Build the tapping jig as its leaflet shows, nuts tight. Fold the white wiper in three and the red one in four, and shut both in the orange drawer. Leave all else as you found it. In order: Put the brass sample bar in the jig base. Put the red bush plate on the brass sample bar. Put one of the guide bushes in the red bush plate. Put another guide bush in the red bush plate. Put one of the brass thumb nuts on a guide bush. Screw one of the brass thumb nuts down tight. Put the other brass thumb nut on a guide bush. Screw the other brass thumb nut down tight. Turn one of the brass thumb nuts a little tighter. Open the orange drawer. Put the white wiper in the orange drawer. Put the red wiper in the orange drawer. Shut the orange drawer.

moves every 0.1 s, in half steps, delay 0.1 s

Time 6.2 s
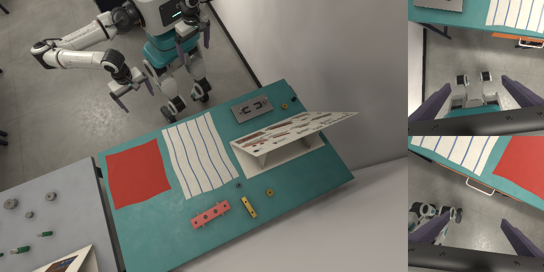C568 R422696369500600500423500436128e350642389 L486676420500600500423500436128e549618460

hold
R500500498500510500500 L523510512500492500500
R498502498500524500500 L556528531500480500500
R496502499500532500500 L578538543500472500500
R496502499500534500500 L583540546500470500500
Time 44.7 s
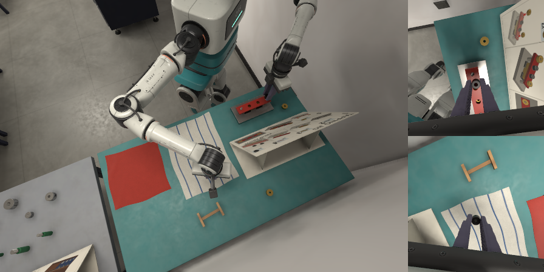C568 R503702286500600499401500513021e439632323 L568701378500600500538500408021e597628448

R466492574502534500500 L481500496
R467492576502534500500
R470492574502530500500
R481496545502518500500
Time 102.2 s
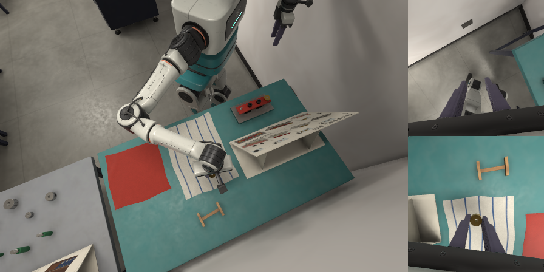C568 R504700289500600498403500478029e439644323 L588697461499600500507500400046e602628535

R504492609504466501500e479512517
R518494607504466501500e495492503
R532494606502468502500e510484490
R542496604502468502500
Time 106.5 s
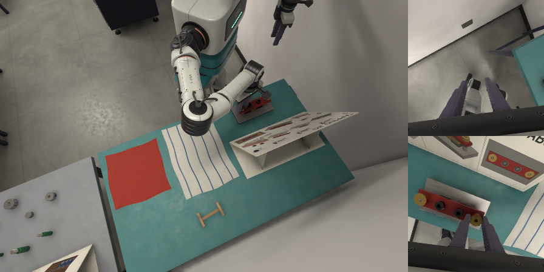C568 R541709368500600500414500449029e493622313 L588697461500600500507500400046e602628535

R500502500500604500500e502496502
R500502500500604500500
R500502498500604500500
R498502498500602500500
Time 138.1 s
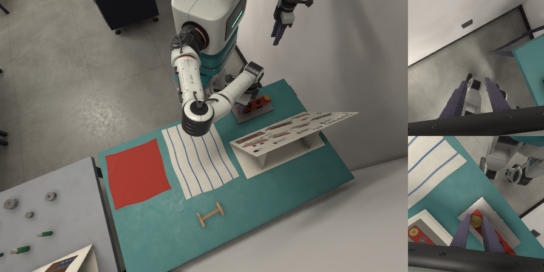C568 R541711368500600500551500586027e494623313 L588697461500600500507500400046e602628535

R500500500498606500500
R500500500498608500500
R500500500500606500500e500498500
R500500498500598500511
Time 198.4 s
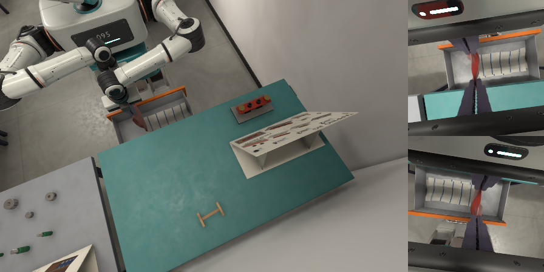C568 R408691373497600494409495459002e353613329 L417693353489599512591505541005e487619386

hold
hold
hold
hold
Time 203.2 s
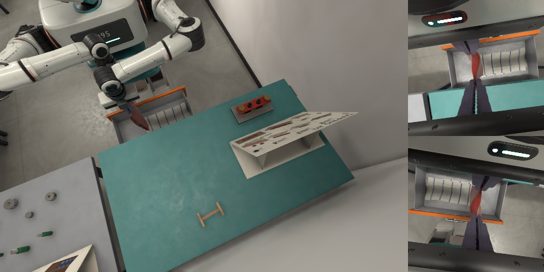C568 R409687373496600494409493459002e352606331 L417688354488599511591506541005e487619386

R539498519e538492515 L541498518
R532500516 L531500514
R527502513 L527502511
R525502511 L525502511
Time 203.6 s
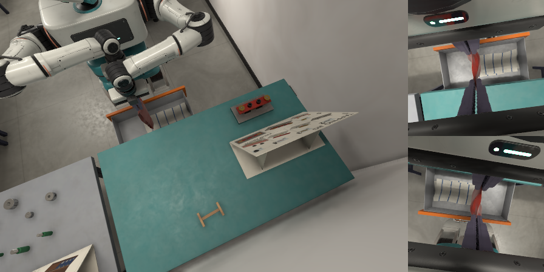C568 R417687377496600494409494459002e362605334 L426688357489599512591505541005e495619391

R522502510 L522502510
R512500508 L513500505
R503500504
L498500500
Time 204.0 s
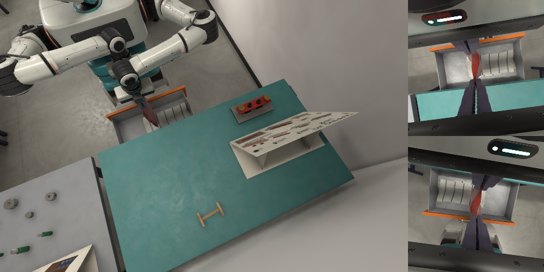C568 R421687379496600494409494459002e366605336 L430688359489599512591505541005e499619394

hold
hold
hold
hold
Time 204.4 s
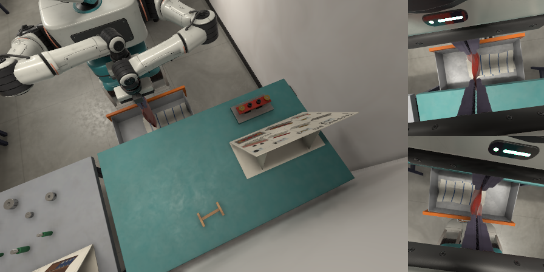C568 R421687379497600494409495459002e366605336 L430688359489599512591505541005e498619394

hold
hold
hold
hold
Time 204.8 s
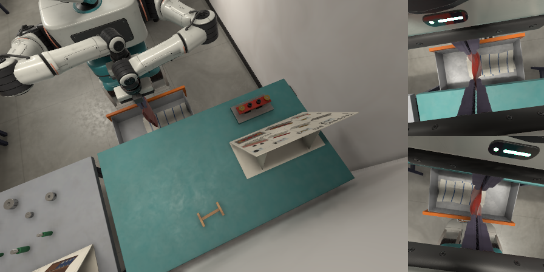C568 R421687379497600494409494459002e366605336 L430688359489599512591505541005e498619394

hold
hold
hold
R511510504501500496500 L511510504502500498500
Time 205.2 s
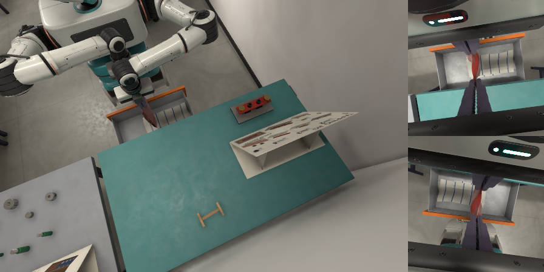C568 R421687379497600494409494459002e366605336 L430688359489599512591505541005e498619394

R520522508503500493500 L520520508503500493500
R513528505505500493500 L513526505505500493500
R500528500505500493500 L500526500505500493500
R482524492503500493500 L484522491503500493500
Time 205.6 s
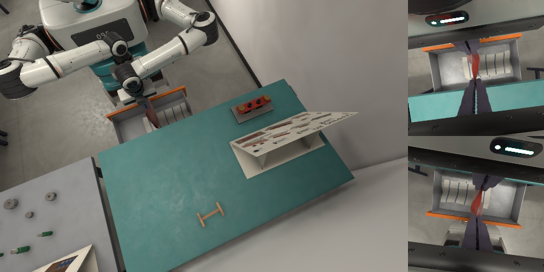C568 R423692380501600496409499458002e367608335 L432693360493599514591501541005e499620394

R469520488503500495500 L470520486501500494500
R462518485503500495500 L462520483
R459518482 L459518480500500498500
R459518480e454504487 L459518480500500498500
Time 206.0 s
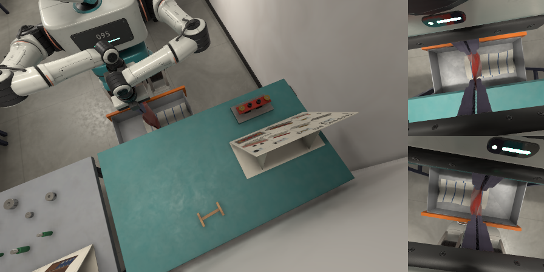C568 R416697377505600498409504458002e359611331 L425697357497599516591497541005e491622388

R455520481502500500500 L457518480
R455518481 L455518479
R455518481 L455518479500500498500
R457520480500500500500 L457520478
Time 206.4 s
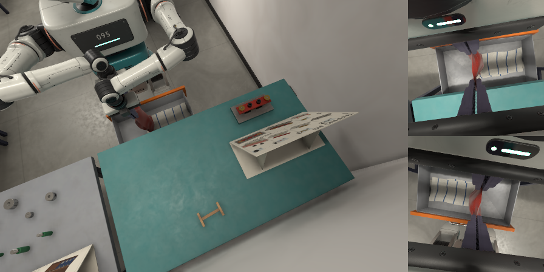C568 R407701372506600499409505458002e348613328 L415701353498599516591495541005e482624382

R457522480 L459522480
R457524480 L459524480
R457526480 L459524480
R457528482e453512500 L459526480
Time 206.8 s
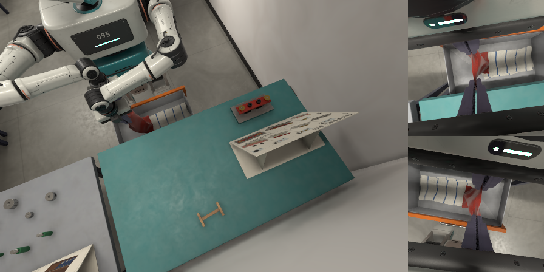C568 R397706368506600499409505458002e336617326 L406706348499599516591495541005e471628377

R459528482 L459526480
R459526482 L459526480
R459526482 L459528482
R462528483498502502500 L461528481498500502500
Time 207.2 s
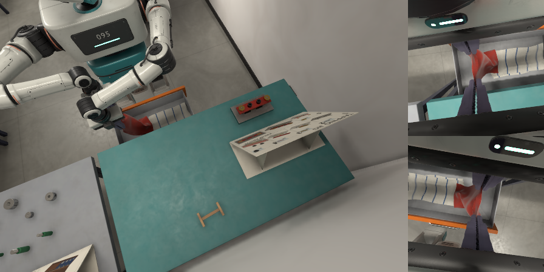C568 R388712364506600499409505458002e325621326 L397712344498599516591495541005e461632374

R462528483497502505500 L464526483497500505500
R464528483497500505500 L472522485
R466526485499500504500 L486512493498500502500
R480516490
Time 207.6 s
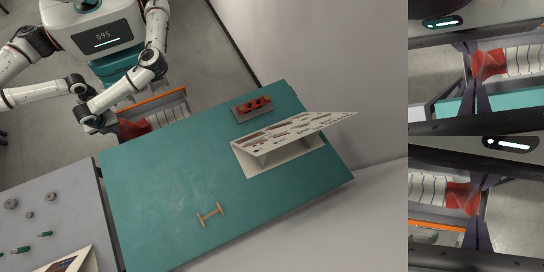C568 R380718360504600497409503459002e316625328 L390718341496599515591497541005e453636373

R493506497500500502500
hold
hold
hold
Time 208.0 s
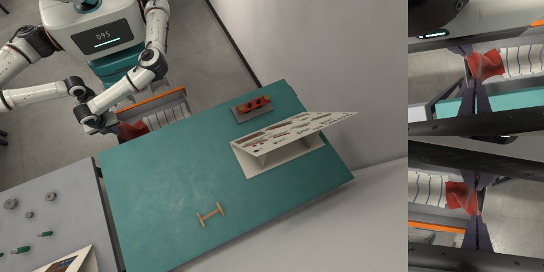C568 R378720359503600497409502459002e313626328 L390718341496599515591498541005e453637373

R496498501496500511500 L495500495496500509500
R494498499492500520500 L488502492490500520500
R496498499488500523500e583480485 L488502492489500525500
R496498499489500525500 L488502492489498525500
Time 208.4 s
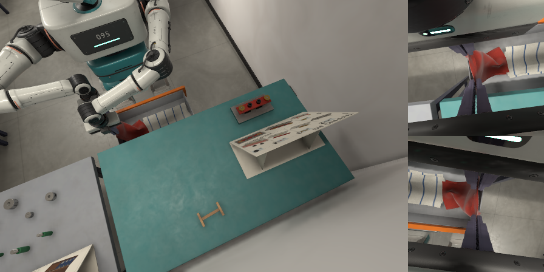C568 R377719359494600493409491459002e320625326 L388718340486598510591508541005e457638374

R494496499491500524500 L486502493489498525500
R494496501492500522500 L487500495490500522500
R496498501495500513500 L491500498495500513500
hold
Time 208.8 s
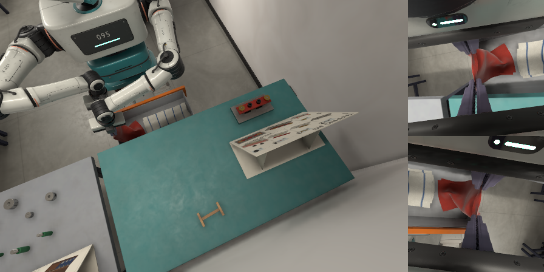C568 R376719359477596486412473460002e338622325 L385719339470595503588526540005e468641376

hold
R500502500
hold
R502490500 L502488500
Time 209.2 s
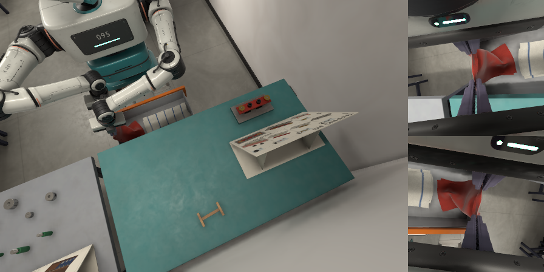C568 R376719359476596485412472460002e340622325 L385719339469595503588527540005e468641376

R504468501 L504468501
R507454505502500498500 L509454502500500498500
R508452507 L509452504502500498500
R507456505 L509456504502500498500
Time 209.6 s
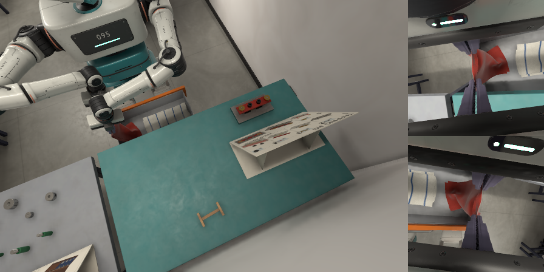C568 R377711359478596486412474460002e338618326 L386711339470595503588526540005e470638376

R509462504502500498500 L509462504502500498500
R509466504 L509466504502500498500
R509468504502500498500e493478508 L509466504502502498500
R511470506502500498500e495478507 L511468504501500496500e502474500
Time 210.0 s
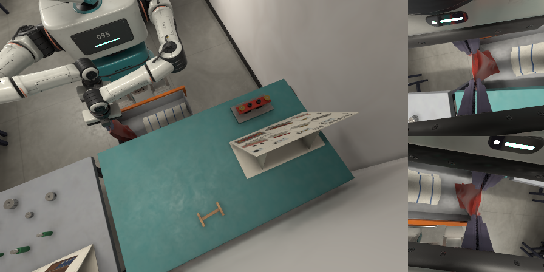C568 R379703360479597486412475460002e336614327 L388703340472596504588524540005e471633377

R511470506504500497500e493482506 L511468504503500495500e498474502
R509468504 L509468504e500480502
R509468504502500498500 L509468504502500498500e503480504
R509476504502500498500 L509476504
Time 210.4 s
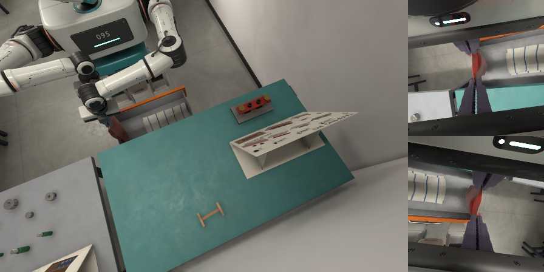C568 R382696361481597488411478459002e335609329 L390696341474596505589521540005e471628377

hold
hold
L500500498
hold
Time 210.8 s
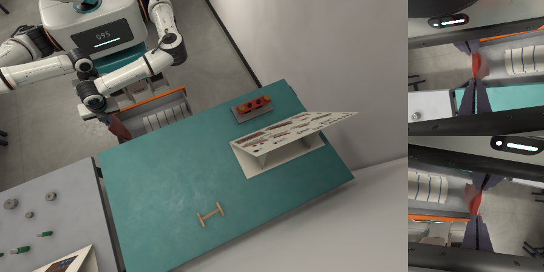C568 R382693361482598488411479459002e334608329 L391694342475597506589521541005e472626378

hold
hold
hold
hold
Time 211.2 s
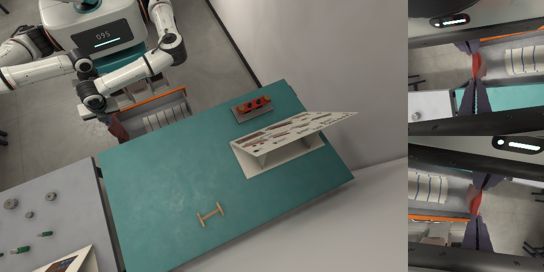C568 R382694361482598488411479459002e334608329 L391694342475597506589521541005e472626378

hold
hold
hold
hold
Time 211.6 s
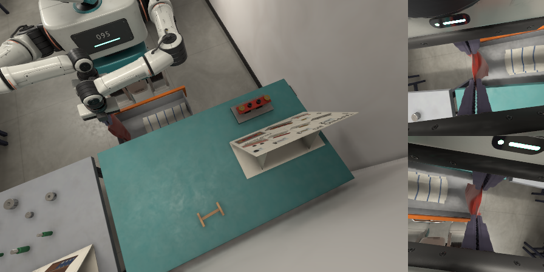C568 R382694361482598488411479459002e334608329 L391694342475597506589521541005e472626378

hold
hold
hold
R496510499500500498500 L496510499502500498500
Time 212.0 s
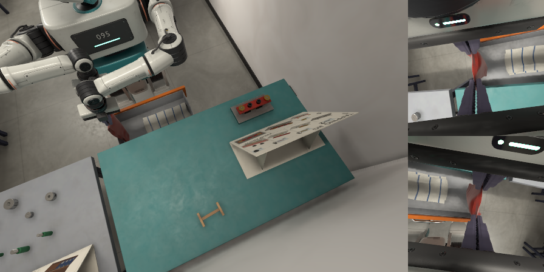C568 R382694361482598488411479459002e334608329 L391694342475597506589521541005e472626378

R494520499502500498500 L493520497501500496500
R502526502503500493500 L500526500503500493500
R511526506504500491500 L513526503504500491500
R523524512506500489500 L525524511506500489500
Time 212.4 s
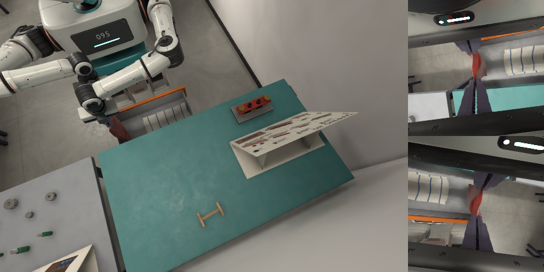C568 R383699362487599490410484459002e332611328 L392699342480598508590515541005e469627376

R532522516509500484500 L532522516505500485500
R534526515509500484500 L534524515507500484500
R534530515507500484500 L534528515507500484500
R536532517507500486500 L536532517507500486500
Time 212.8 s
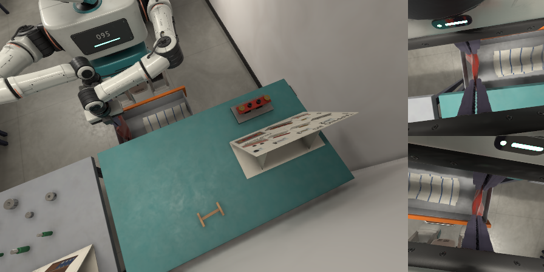C568 R389704364497600495409495459002e332615327 L398704345489599512591505541005e468627376

R536532517507500486500 L536532517505500487500
R534534515505500487500e513522495 L536532515505500487500
R532536516505500487500 L534534515506500489500
R532538516504500489500 L531538514504500491500
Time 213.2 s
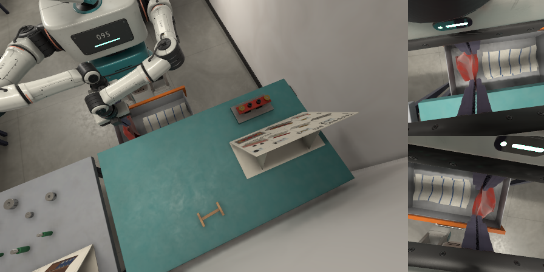C568 R397711368506600499409506458002e335621325 L406711348499599517591494541005e469629376

R531538514504500491500 L531540514504500491500
R530540514505500493500 L530540514504500491500
R528542515505500493500 L530542514502500491500
R530542514502500491500 L529542512503500493500
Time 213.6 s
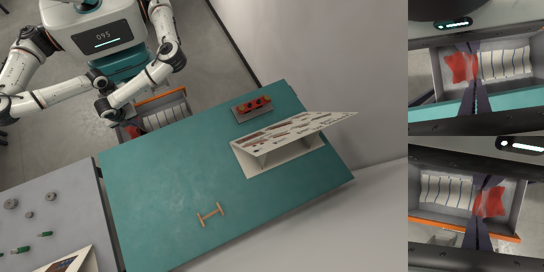C568 R404720371513599503410513459002e340628324 L413720352506598520590486541005e470633376

R530540514502500491500 L529540512505500493500
R530540514504500491500 L531540514504500491500
R527538513504500491500 L529538512503500493500
R516524509 L516522507501500496500
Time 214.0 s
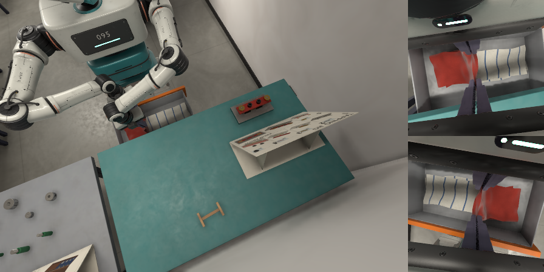C568 R411729374519598505411519459002e345637323 L419729355511597523589480541005e471637376

L505506503
L500500500
hold
hold
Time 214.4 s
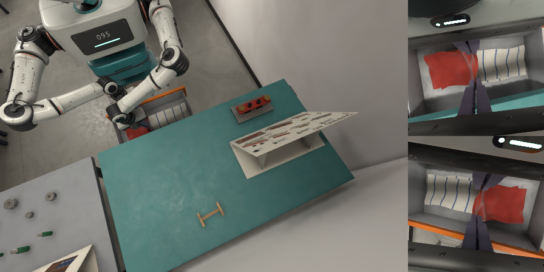C568 R412731375520598505411521459002e346640324 L421731355513597523589479541005e471638377

hold
R486504493500500502500 L486502493
R473508487 L472508485498500502500
R466512485498500502500 L466512485499500504500
R466516485497500505500e482496500 L467516487497500505500
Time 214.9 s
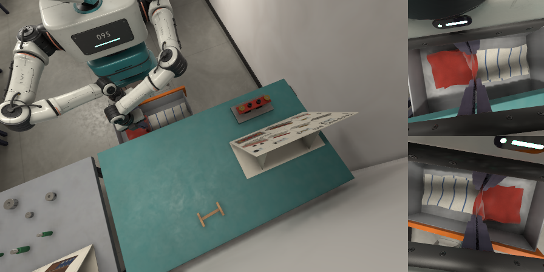C568 R409732373520598505411520459002e343640323 L418732354512597523589479541005e469639376

R466524485498500509500 L469524486495500507500
R466530485496500511500 L470532484494500509500
R464534485494500511500 L470534486494500511500
R466536485494500511500 L469534486494500511500
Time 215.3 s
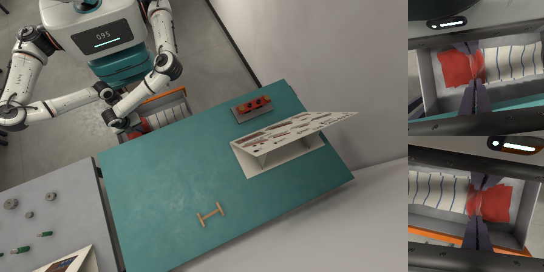C568 R401737370514599503410514459002e339640323 L411737351507598520590485541005e465643375

R466534485496500511500 L470534484494500511500
R466534485496500511500 L470534486494500511500
R470532486494500511500 L475530487494500511500
R475528489494500511500 L480528490492500512500
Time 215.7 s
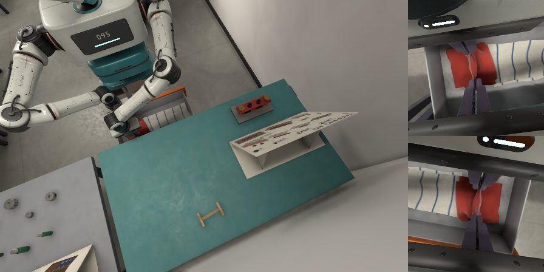C568 R394745366506600499409505459002e339643323 L404745348498599517591494542005e462650375

R478526492495500513500 L482526492493500514500
R480526492493500514500 L482526492493500514500
R480526490493500514500 L484526491495500513500
R480524492495500513500 L484524491494500511500
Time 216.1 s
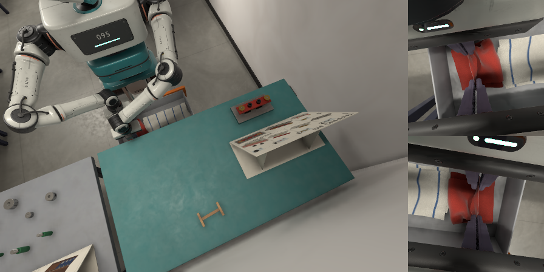C568 R389751364496600494409494458002e343647324 L399751346489599512591505541005e464654376

R487516497 L491514494495500507500
L498504498
hold
hold
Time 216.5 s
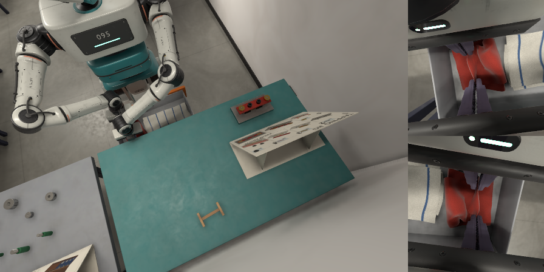C568 R386754363491599491410488459003e346648324 L397754345483598509591512541005e465657377

R493502504499500504500 L496500503499500504500
R487502507498500509510 L491500506498500509500
R488502509498500509505 L491502506497500507500
R491502506499502504509 L495500503499500504510
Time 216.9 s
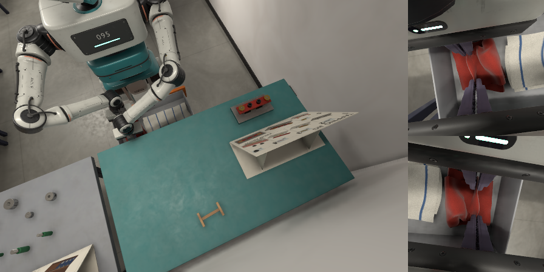C568 R385754363488599490410485459003e347649325 L396754345480598508590515541005e466657378

R493502504500500502500 L494500499498500502507
R492502502500500502515 L493500497498500502513
R494500499499500504500 L493500497498500502500
R495498497499500504506 L493500497498500502509
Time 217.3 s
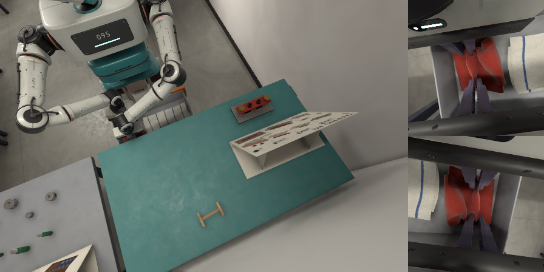C568 R383755364485598489410482459018e348649325 L395754346478597507590517540015e467658378

R495498495498500502500 L491498496499500504500
R493498495498500502500 L489498496499500504500
R491494496498500502500 L489494494
R491490496498500502500 L486490493498500502500
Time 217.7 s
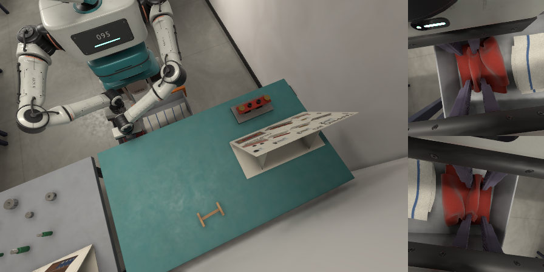C568 R382754363483598488411480460024e349649325 L393754345475597506589520540024e467659378

R491488496 L484486493
R493484497500500502500 L487484495498500502500
R498470498 L493470495
R502456500500500500500 L500456498502500498500
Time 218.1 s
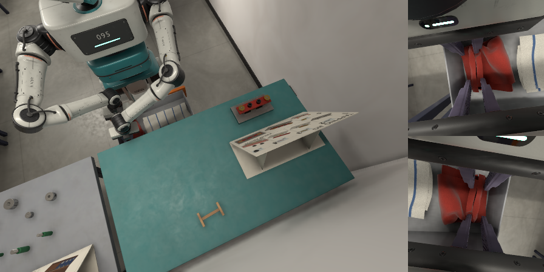C568 R380751362482598488411478460024e348647324 L390751343474596505589522540024e466658378

R508446498502500498500e491456496 L504446499
R513440501503500495500 L510442500503500495500
R526428505504500491500 L525428501504500491500
R534416505505500487500 L535416501507500486500
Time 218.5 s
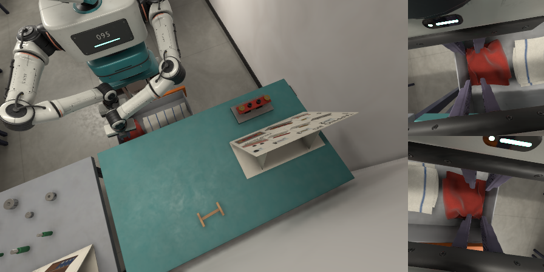C568 R381740362484598489411481459024e345638324 L391740343476597506589519540024e467650376

R538412506507500486500 L539410502507500484500
R540410508507500486500 L540410504509500484500
R542410508507500484500 L541408502509500484500
R538416506507500486500 L537414502507500486500
